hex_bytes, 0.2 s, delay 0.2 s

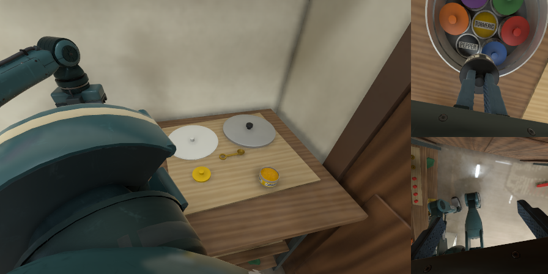R 389 234 -106, 0 100 0, 57 0 -82, 110. L -334 332 442, 0 100 -1, 98 0 18, 14. Base. Head 55 40. Camera 485, 0 65 76, 100 0 0

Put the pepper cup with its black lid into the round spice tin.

80080080080080080000082A79081A800800800FFF800800800800800
